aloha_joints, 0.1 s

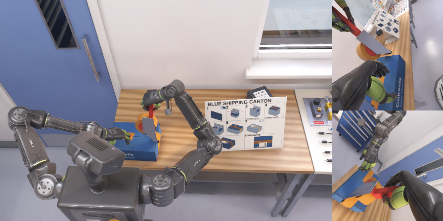R joints 70 39 -36 99 96 -90 -37, 482 -133 1170, 22 12 -97, 3 99 13, 17, tips 14 30 124, 20 62 125, 4 62 125, -13 56 121, -27 59 109. L joints 116 35 -124 130 62 -34 54, 369 29 1009, 1 0 -100, -55 84 -1, 60, tips 15 -9 124, 21 -84 125, 4 -84 126, -12 -85 122, -27 -87 109. Torso joints 469. Base. Camera -432 -346 2331, 61 9 -79, 6 -100 -7
[2.031, 0.608, -2.165, 2.268, 1.084, -0.595, 0.942, 0.62, 0.015, -0.009, 0.124, 0.021, -0.084, 0.125, 0.004, -0.084, 0.126, -0.012, -0.085, 0.122, -0.027, -0.087, 0.109, 1.227, 0.678, -0.626, 1.728, 1.677, -1.562, -0.642, 0.17, 0.014, 0.030, 0.124, 0.020, 0.062, 0.125, 0.004, 0.062, 0.125, -0.013, 0.056, 0.121, -0.027, 0.059, 0.109, 0.469, 0.000, 0.000, 0.000]

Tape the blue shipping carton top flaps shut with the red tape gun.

[2.031, 0.608, -2.165, 2.270, 1.082, -0.596, 0.944, 0.62, 0.016, -0.009, 0.124, 0.021, -0.084, 0.125, 0.004, -0.084, 0.126, -0.012, -0.084, 0.122, -0.027, -0.086, 0.109, 1.228, 0.624, -0.644, 1.742, 1.647, -1.522, -0.590, 0.02, 0.018, 0.051, 0.117, 0.020, 0.049, 0.121, 0.005, 0.055, 0.122, -0.013, 0.056, 0.121, -0.027, 0.059, 0.109, 0.469, 0.000, 0.000, 0.000]
